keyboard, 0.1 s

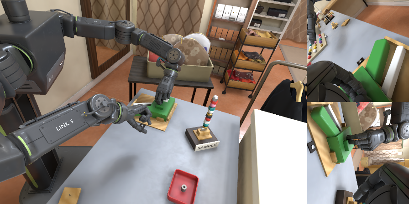R 13 466 445, 64 75 -14, 36 -14 92, 13, tips 12 21 105, 13 58 106, 6 36 62, -8 34 55, -18 33 50. L 74 528 673, 0 100 0, 42 0 91, 18, tips 13 -24 104, 20 -54 105, 6 -54 105, -8 -35 47, -18 -35 43. Base. Camera 585, 5 63 78, 100 -8 0

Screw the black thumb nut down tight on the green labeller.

R> x1 L> a1 s1 q4 x14 thumb 0 10 3 index 1 -5 2 middle 1 -4 2
